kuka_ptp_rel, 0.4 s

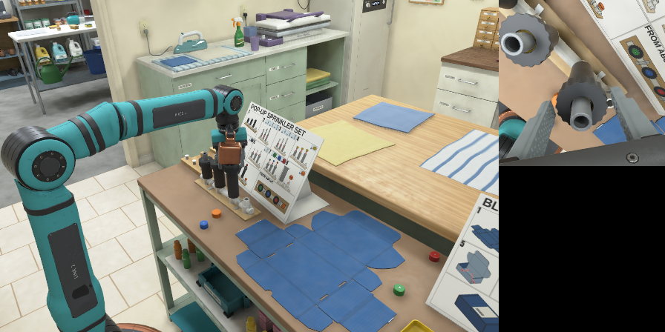R joints 14 -3 100 0 82 129, 615 -140 161, 0 0 -100, 60 -80 0, 63. Base. Camera -327 -784 793, 74 45 -49, 50 -87 -4

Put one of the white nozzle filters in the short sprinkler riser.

PTP_REL {A1 0.01, A2 -0.08, A3 -0.74, A4 0.00, A5 0.81, A6 -0.01}
